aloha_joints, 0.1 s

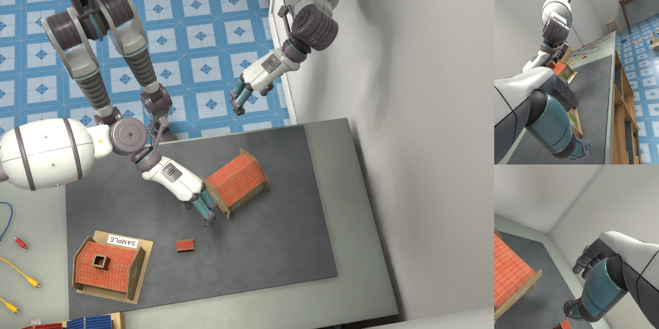R joints 83 42 -104 118 3 -62 84, 663 -31 1004, 45 2 -89, 84 34 43, 55, tips 21 20 153, 30 95 155, 6 95 155. L joints 23 57 -18 117 99 -74 -50, 481 236 1037, 1 -20 -98, -10 97 -20, 69, tips 21 -13 153, 29 -103 154, 6 -103 154. Torso joints 569. Base. Camera 979 -133 2147, -29 22 -93, 53 85 3
[0.404, 0.991, -0.307, 2.049, 1.732, -1.295, -0.877, 0.58, 0.021, -0.013, 0.153, 0.029, -0.103, 0.154, 0.006, -0.103, 0.154, 1.444, 0.737, -1.810, 2.064, 0.044, -1.077, 1.474, 0.46, 0.021, 0.020, 0.153, 0.030, 0.095, 0.155, 0.006, 0.095, 0.155, 0.569, 0.000, 0.000, 0.000]

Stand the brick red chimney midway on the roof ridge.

[0.407, 0.992, -0.306, 2.051, 1.732, -1.295, -0.876, 0.58, 0.021, -0.014, 0.153, 0.029, -0.103, 0.154, 0.007, -0.102, 0.154, 1.410, 0.762, -1.752, 2.037, 0.143, -1.095, 1.618, 0.46, 0.021, 0.020, 0.153, 0.030, 0.095, 0.155, 0.006, 0.095, 0.155, 0.568, 0.000, 0.000, 0.000]
